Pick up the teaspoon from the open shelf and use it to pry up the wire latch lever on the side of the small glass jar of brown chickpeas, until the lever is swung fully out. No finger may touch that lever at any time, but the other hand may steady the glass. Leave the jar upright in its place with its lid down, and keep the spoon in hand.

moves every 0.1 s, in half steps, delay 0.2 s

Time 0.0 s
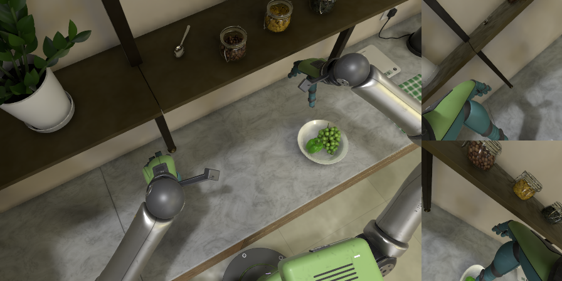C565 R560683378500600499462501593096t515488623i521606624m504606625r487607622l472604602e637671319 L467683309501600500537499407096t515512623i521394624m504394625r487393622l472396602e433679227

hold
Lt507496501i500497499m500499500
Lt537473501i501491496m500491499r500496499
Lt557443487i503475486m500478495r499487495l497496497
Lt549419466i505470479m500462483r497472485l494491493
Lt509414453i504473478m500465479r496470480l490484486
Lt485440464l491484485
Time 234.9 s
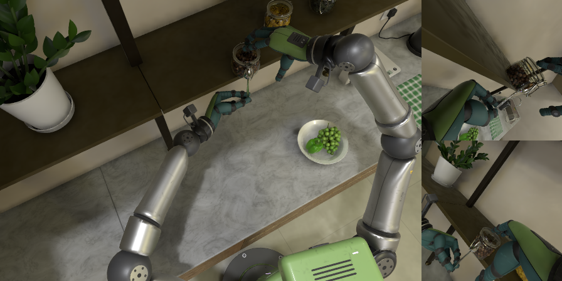C565 R527646375462589525429454553096t515488623i521603625m504606625r488607622l472603603e617677331 L517677368597501523523479405000t515461624i523448626m507447624r490457556l478458551e448671253

hold
hold
hold
hold
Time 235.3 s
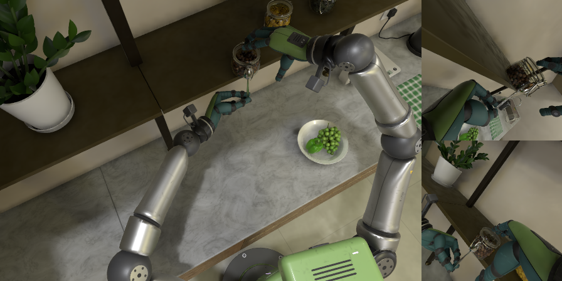C565 R527646375462589525429454553096t515488623i521605624m504606625r488607622l472603603e617677331 L517677368597501523523479405000t515461624i523448626m507447624r490457556l478458551e448671253

hold
hold
hold
hold
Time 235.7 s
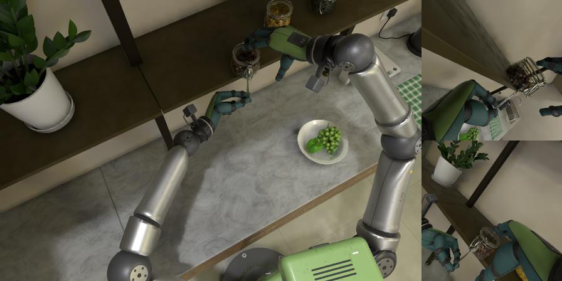C565 R527646375462589525429454553096t515488623i521606624m504606625r488607622l472603603e617677331 L517677368597501523523479405000t515461624i523448626m507447624r490457556l478458551e448671253

hold
hold
Lt502483493i499508497
hold
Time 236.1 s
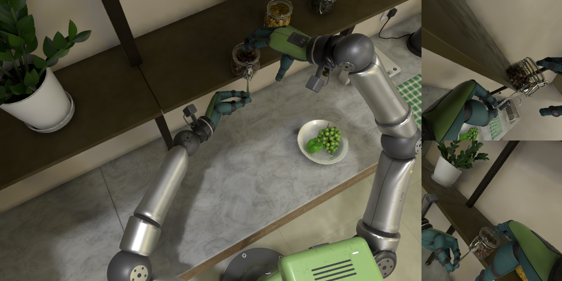C565 R527646375462589525429454553096t515488623i521606624m504606625r488607622l472603603e617677331 L517677368597501523523479405000t515461624i523448626m507447624r490457556l478458551e448671253

hold
hold
hold
hold
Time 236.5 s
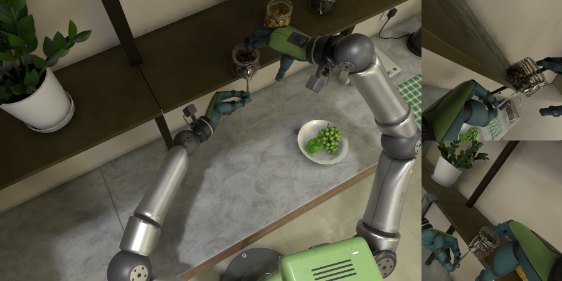C565 R527646375462589525429454553096t515488623i521606624m504606625r488607622l472603603e617677331 L517678368597501523523479405000t515461624i525448626m507447624r490457556l478458551e448671253

hold
hold
hold
hold
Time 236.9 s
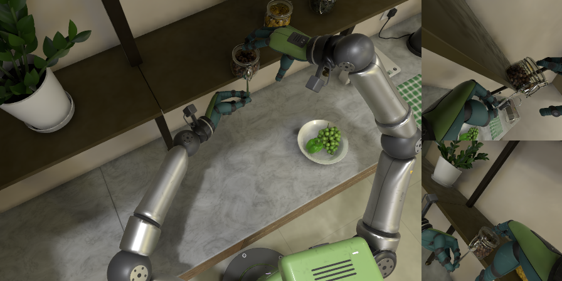C565 R527646375462589525429454553096t515488623i521606624m504606625r488607622l472603603e617677331 L517678368597501523523479405000t515461624i525448626m507447624r490457556l478458551e448671253

hold
hold
hold
hold
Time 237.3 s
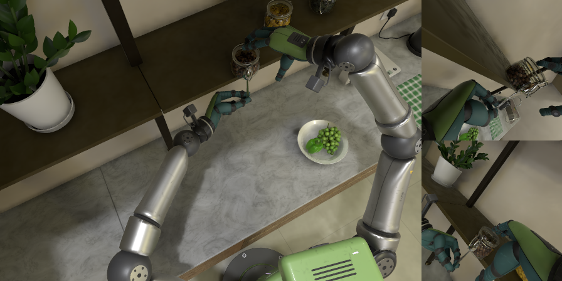C565 R527646375462589525429454553096t515488623i521606624m504606625r488607622l472603603e617677331 L517677368597501523523479405000t515461624i525448626m507447624r490457556l478458551e448671253

hold
Lt503483493
hold
hold
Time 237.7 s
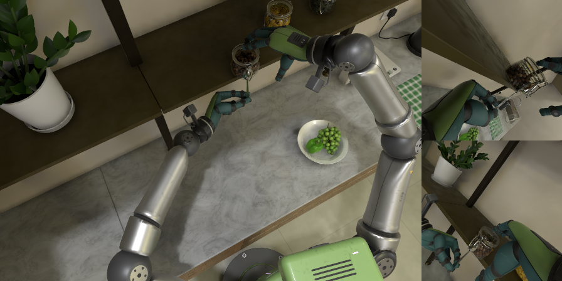C565 R527646375462589525429454553096t515488623i521606624m504606625r488607622l472603603e617677331 L517677368597501523523479405000t515461624i525448626m507447624r490457556l478458551e448671253

hold
hold
hold
hold
